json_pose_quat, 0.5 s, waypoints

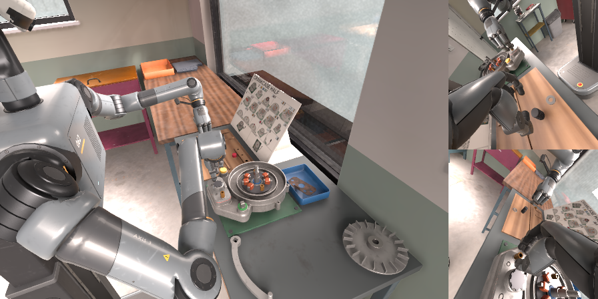R 442 76 127, 3 -3 -100, 27 96 -2, 20, tips 17 28 123, 25 65 125, 6 65 125, -13 41 66. L 483 379 103, -1 1 -100, -1 100 1, 21, tips 17 -20 108, 26 -72 109, 6 -44 75, -13 -40 67. Base. Camera 286 -575 702, 24 78 -58, 93 -35 -8
{"right": {"position": [0.442, 0.076, 0.127], "rotation": [0.015, 0.134, 0.991, -0.012], "gripper": 0.020, "thumb": [0.017, 0.028, 0.123], "index": [0.025, 0.065, 0.125], "middle": [0.006, 0.065, 0.125], "ring": [-0.013, 0.041, 0.066]}, "left": {"position": [0.483, 0.379, 0.103], "rotation": [0.003, 0.003, -1.000, -0.005], "gripper": 0.021, "thumb": [0.017, -0.020, 0.108], "index": [0.026, -0.072, 0.109], "middle": [0.006, -0.044, 0.075], "ring": [-0.013, -0.040, 0.067]}, "base": [0.000, 0.000, 0.000]}

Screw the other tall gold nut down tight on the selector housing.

{"right": {"position": [0.442, 0.076, 0.118], "rotation": [0.013, 0.063, 0.998, -0.008], "thumb": [0.017, 0.028, 0.124], "index": [0.025, 0.064, 0.125]}, "left": {"position": [0.483, 0.380, 0.103], "middle": [0.006, -0.044, 0.074], "ring": [-0.013, -0.040, 0.066]}}
